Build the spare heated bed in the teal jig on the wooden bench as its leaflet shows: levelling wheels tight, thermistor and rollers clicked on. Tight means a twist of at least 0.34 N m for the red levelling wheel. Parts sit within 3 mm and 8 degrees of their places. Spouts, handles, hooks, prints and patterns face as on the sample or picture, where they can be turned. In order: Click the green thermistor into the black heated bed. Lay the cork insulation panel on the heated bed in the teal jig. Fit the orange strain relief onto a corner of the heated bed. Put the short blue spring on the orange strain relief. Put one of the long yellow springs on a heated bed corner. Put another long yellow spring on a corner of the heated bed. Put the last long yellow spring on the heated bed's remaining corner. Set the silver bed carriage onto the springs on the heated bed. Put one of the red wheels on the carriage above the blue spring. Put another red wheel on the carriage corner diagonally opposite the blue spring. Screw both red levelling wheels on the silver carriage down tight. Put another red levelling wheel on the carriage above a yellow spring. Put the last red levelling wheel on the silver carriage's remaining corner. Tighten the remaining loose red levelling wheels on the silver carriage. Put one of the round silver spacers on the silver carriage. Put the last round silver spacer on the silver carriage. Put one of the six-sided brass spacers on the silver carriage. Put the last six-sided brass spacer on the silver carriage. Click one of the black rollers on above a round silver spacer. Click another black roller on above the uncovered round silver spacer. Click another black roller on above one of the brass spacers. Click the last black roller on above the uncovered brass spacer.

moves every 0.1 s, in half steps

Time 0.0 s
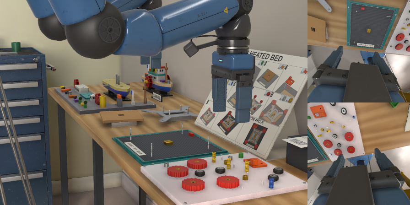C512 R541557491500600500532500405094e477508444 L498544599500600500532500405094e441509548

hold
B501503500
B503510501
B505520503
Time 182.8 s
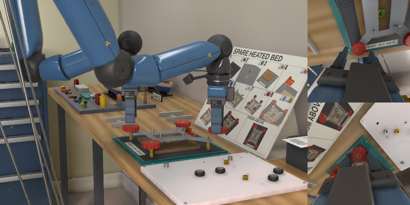C512 R546587575501600500479500402050e476537535 L483586600500600500499500400064e406546613

hold
R490504502 L498506501
R480508503501500502500 L498514501501500502500
R474510503 L497522499
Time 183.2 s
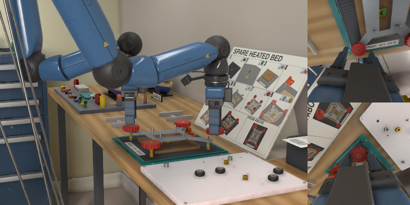C512 R543588575500600500479500402050e475537535 L482587600500600500499500400064e406546613

R474512503 L497526499
R482512503498500501500 L498522501
R493512503 L498514501500500500460
R498514501 L500506500500500500460
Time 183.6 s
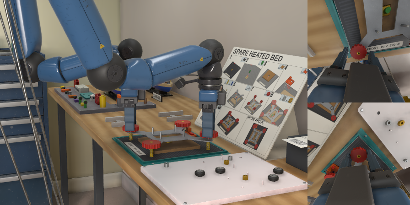C512 R540591576500600500479500402050e472539534 L482592600499600500499500400064e405546613

R500514500 L500502500500500500460
hold
L500498500500500500460
L500498500500500500490
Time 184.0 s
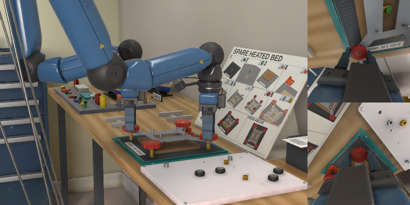C512 R540592576500600500479500402050e472539534 L482592600499600500499500400049e405546613

L500498500500500500490
L500498500500500500490
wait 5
R499502498500540500500 L500498500500544500500
R499502498500580500500 L500498500500586500500
R499502498500594500500 L500498500500600500500
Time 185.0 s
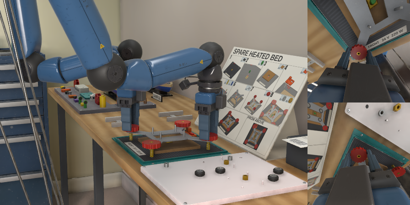C512 R540592576500600500444500417050e472539534 L482592600500600501458500409049e405546613

R500502500500596500500 L500498500500600500500
R500502500500596500500 L500498500500600500500
R500502500500596500500 L500500500500602500500
R499502498500596500500 L499500498500602500500
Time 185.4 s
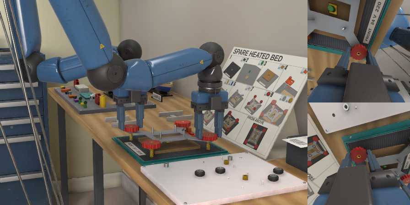C512 R540592576500600500403500476050e472539534 L482592600500600500406501465049e404546613

R497500499500596500500 L499500498500600500500
R498500501500596500500 L500500500501600502500
R500500500500594500500 L500500500501602502500
R498500501500594500500 L500500500500602500500
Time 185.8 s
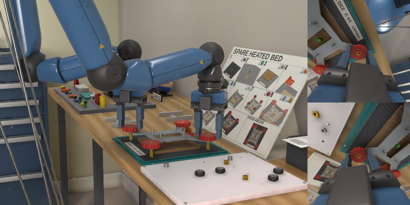C512 R540592576500600500412500547050e472539534 L482592600501600500409500540049e404546613

R498500501500588500511 L500500500500602500500
R498500501500554500500 L500500500501600502500
R499500498500520500500 L500500500501600502500
L500500500501602502500
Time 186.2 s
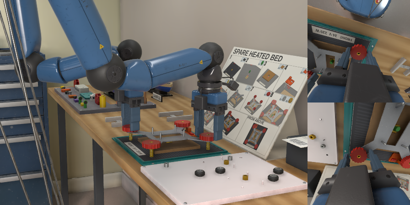C512 R540592576500600500432500574061e472539534 L482592600501600500463501593049e404546613

L500500500500594500511
L498500501500558500500
hold
hold
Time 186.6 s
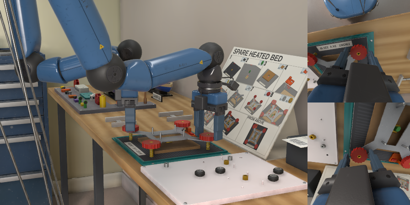C512 R540592576500600500432500574061e472539534 L482592600500600499498501600060e404546613

L500500500502500499500
hold
L499498498500500500500
hold
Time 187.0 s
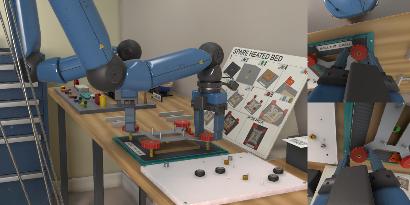C512 R540592576500600500432500573061e472539534 L482592600501600500498500600060e404546613

hold
hold
R498500501500456500500 L500500500500456500500
R498500501500412500500 L500500500500412500500
R500500500500398500500 L500500500500400500500
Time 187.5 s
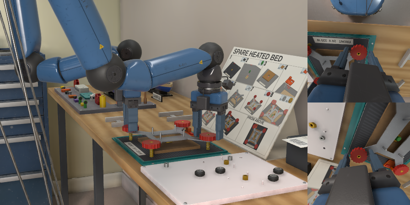C512 R539592576500600500412500547061e472539534 L482592600500600500465500594060e404546613

R500498500500398500500 L500500500500398500500
R500498500500398500500 L500500500500398500500
R500500500500398500500 L500498500500398500500
R500500500500398500500 L500498500500398500500
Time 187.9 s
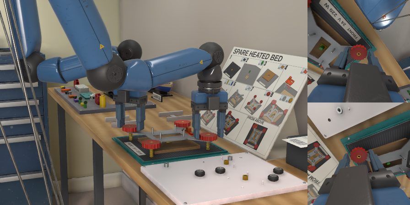C512 R540592576500600500404500471061e472539534 L482592600500600500409500542060e404546613

R500500500500398500500 L500500500500398500500
R500500500500398500500 L500500500500398500500
R500500500500398500500 L500500500500398500500
R500498500500398500500 L500500500500398500500
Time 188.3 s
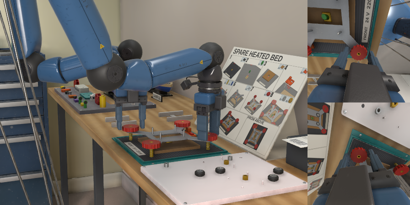C512 R540592576500600500453500412061e472539534 L482592600500600500406500465060e405546613

R498498501500398500500 L498500501500398500500
R500500500500398500500 L498500501500398500500
R499500498500398500500 L500500500500398500500
R499500498500398500500 L500498500500398500500
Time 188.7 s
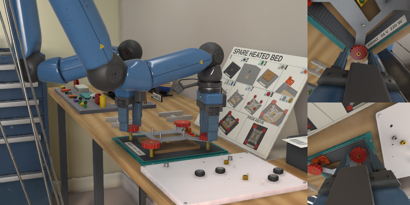C512 R540592576500600500529500404061e472539534 L482592600499600500458500409060e405546613

R500500500500398500500 L500498500500398500500
R500500500500398500500 L500500500500398500500
R500498500500398500500 L500500500500398500500
R500498500500398500500 L499500498500398500500
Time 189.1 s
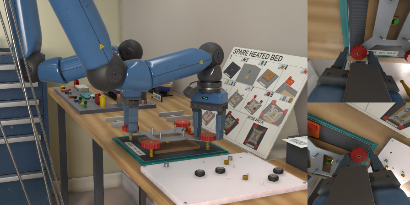C512 R540592576500600500588500453061e472539534 L482592600499600500535500406060e405546613

R500500500500398500500 L499500498500398500500
R500500500500398500500 L500500500500398500500
R500500500500398500500 L500500500500398500500
R500500500500398500500 L500498500502398499500
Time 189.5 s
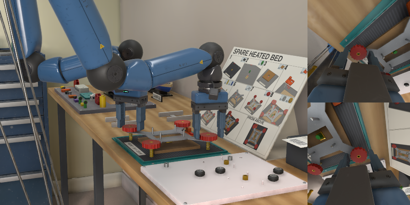C512 R540592576500600500596500529061e472539534 L482592600499600500591501458060e405546613

R498500501499398498500 L500498500502398499500
R498498501499398498500 L500500500499398498500
R500498500500398500500 L498500501499398498500
R500498500500398500500 L498500501500398500500
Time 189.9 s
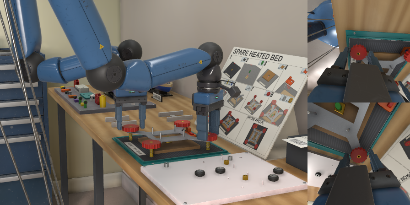C512 R540592576501600500547500588061e472539534 L482592600500600500594500535060e404546613

R500500500500398500500 L500500500500398500500
R500500500500398500500 L502498499500398500500
R500500500500404500500 L500498500500404500500
R499500498500442500500 L499500498500440500500
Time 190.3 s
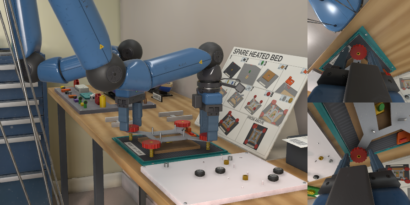C512 R540592576500600500473500596061e471539534 L482592600500600500543500590060e405546613

R499500498500480500500
hold
R500498500500500500460 L500498500500500500460
R500498500500502500460 L500498500500500500460
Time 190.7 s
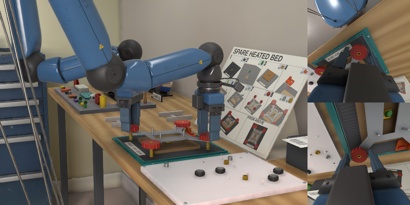C512 R540592576500600500464500593061e471539534 L482592600500600500535500594060e405546613

R501500502500502500460 L500500500500500500460
hold
L500500500500500500460
R497498499500500500490 L500500500500500500490
